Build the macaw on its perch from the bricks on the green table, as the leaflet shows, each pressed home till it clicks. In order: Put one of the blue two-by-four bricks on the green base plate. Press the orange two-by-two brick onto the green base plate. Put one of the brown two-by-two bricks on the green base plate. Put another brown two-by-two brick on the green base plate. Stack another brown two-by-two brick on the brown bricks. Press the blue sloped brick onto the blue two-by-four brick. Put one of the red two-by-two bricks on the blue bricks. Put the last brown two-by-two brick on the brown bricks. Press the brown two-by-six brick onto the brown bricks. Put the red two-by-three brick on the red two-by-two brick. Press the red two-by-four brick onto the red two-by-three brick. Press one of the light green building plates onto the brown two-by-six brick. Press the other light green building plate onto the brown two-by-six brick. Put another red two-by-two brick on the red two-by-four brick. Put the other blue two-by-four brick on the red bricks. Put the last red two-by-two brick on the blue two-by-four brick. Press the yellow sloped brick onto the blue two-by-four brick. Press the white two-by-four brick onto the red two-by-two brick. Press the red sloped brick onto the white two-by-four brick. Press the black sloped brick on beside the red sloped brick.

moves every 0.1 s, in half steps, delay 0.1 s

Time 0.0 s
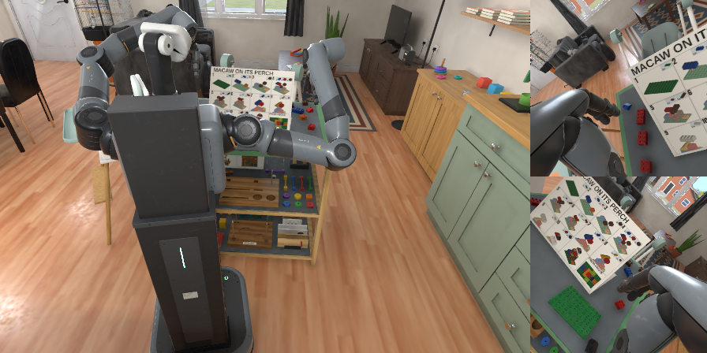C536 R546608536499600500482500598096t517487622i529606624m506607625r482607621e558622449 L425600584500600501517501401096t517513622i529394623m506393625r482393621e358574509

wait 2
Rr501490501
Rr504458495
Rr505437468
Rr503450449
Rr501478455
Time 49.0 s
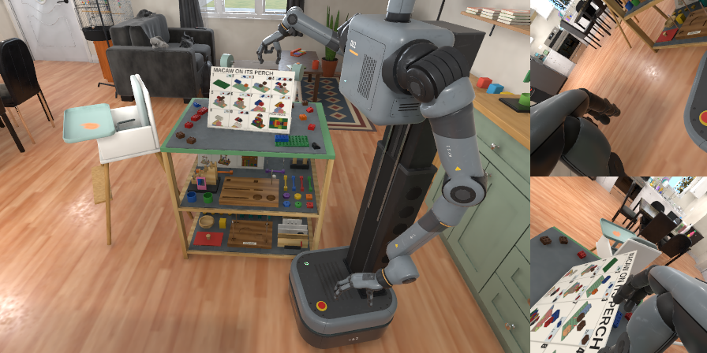C536 R507599624500600500401500514059t517509623i527585625m506584625r487540567e606582584 L584746405484597482593509463096t517513622i529394623m506393625r482393621e628613401

R582480584501482498500
R581482582500482500500
R584500574500484500500
R584528558501484498500
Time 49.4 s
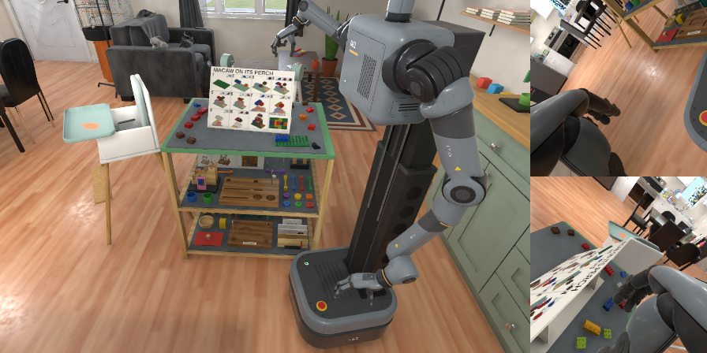C536 R524595642499600500400499501059t517509623i527585625m506584625r487540567e608578585 L584746405484597482593509463096t517513622i529394623m506393625r482393621e628613401

R572564529501484498500
R557592500501484498500
R543606477499486497500
R533608466499486497500
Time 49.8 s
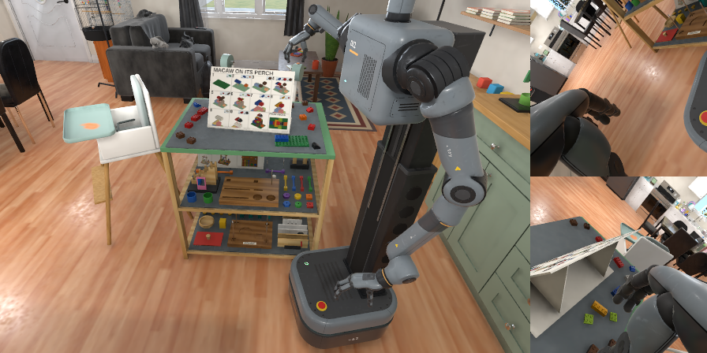C536 R540607649499600500401499489059t517509623i527585625m506584625r487540567e610581583 L584746405484597482593509463096t517513622i529394623m506393625r482393621e628613401

R526610462500486500500
R523610460500488500500
R521610459500490500500e516532460
R521608459500490500500
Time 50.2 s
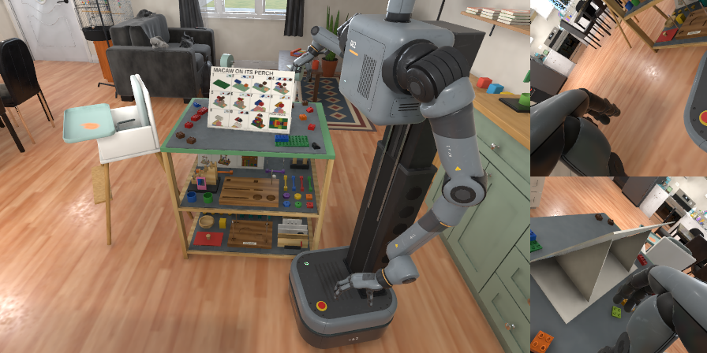C536 R546631641500600500402500480059t517509623i527585625m506584625r487540567e614590574 L584746405484597482593509463096t517513622i529394623m506393625r482393621e628613401

R522608457500492500500
R518600460500494500500
R514582466
R511564474
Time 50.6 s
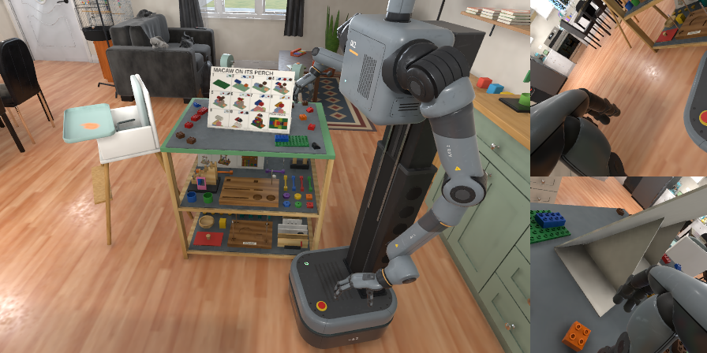C536 R551653633500600500403499474059t517509623i527585625m506584625r487540567e616596566 L584746405484597482593509463096t517513622i529394623m506393625r482393621e628613401

R508544484
R505526489
R503510495
hold
